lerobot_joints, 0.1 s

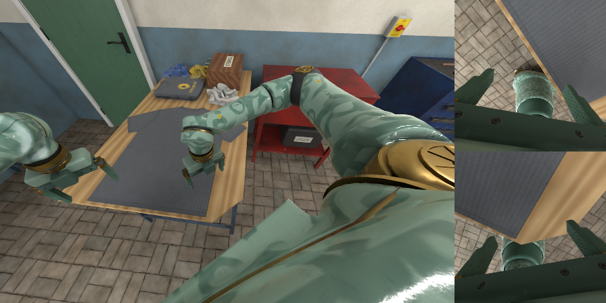R joints 88 39 -102 118 -131 93 -127, 385 -144 940, 0 0 -100, 0 -100 0, 110. L joints 78 32 -73 91 117 -122 98, 506 159 1004, 0 0 -100, 0 -100 0, 110. Torso joints 372. Base. Head -35 50. Camera 116 -45 1404, 53 -37 -77, -57 -82 0
{"right_j1.pos": 88.3, "right_j2.pos": 39.0, "right_j3.pos": -102.0, "right_j4.pos": 117.7, "right_j5.pos": -130.7, "right_j6.pos": 93.4, "right_j7.pos": -127.4, "right_grip.pos": 100, "left_j1.pos": 78.2, "left_j2.pos": 31.7, "left_j3.pos": -72.6, "left_j4.pos": 91.3, "left_j5.pos": 117.4, "left_j6.pos": -121.6, "left_j7.pos": 98.2, "left_grip.pos": 100, "t1.pos": 372.2, "forward.pos": 0.0, "left.pos": 0.0, "turn_left.pos": 0.0, "pan.pos": -35.0, "tilt.pos": 50.1}

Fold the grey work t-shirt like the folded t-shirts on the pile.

{"right_j1.pos": 88.3, "right_j2.pos": 39.0, "right_j3.pos": -102.0, "right_j4.pos": 117.7, "right_j5.pos": -130.7, "right_j6.pos": 93.5, "right_j7.pos": -127.3, "right_grip.pos": 100, "left_j1.pos": 78.2, "left_j2.pos": 31.8, "left_j3.pos": -72.6, "left_j4.pos": 91.3, "left_j5.pos": 117.4, "left_j6.pos": -121.6, "left_j7.pos": 98.2, "left_grip.pos": 100, "t1.pos": 372.2, "forward.pos": 0.2, "left.pos": -46.0, "turn_left.pos": 3.9, "pan.pos": -35.0, "tilt.pos": 50.0}
